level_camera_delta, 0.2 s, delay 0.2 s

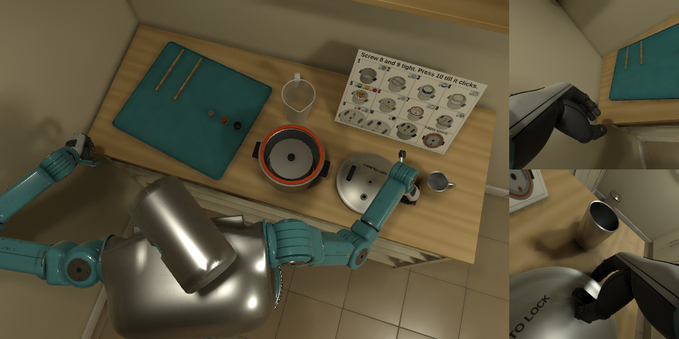R 436 1368 338, -29 95 14, 85 32 -41, 66, tips 15 6 125, 21 86 125, 4 88 125. L -582 1147 425, 0 100 0, 26 0 -97, 20, tips 15 -29 124, 21 -64 125, 4 -64 125. Base. Camera 1395, -5 95 30, 100 5 0

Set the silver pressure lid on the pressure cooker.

R500502500500500500492t500504500i500496500m500495500 L501500500500500500501t500500500i500499500m500500500 B500500500
